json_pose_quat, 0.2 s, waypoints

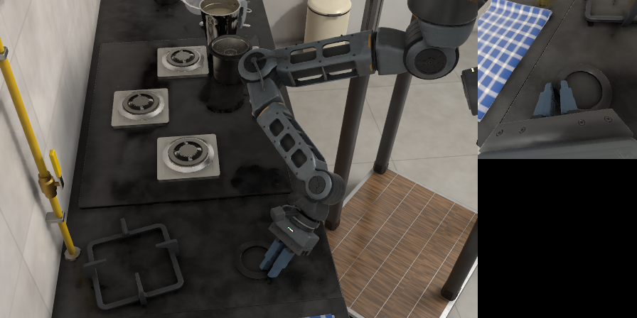R 819 -56 20, 67 -13 -73, -19 -98 0, 17. Camera 1409 328 1058, -55 -45 -70, -63 78 0
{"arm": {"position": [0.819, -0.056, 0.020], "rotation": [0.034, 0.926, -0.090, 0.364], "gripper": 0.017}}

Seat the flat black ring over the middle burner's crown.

{"arm": {"position": [0.819, -0.056, 0.037], "rotation": [0.034, 0.926, -0.089, 0.365], "gripper": 0.000}}
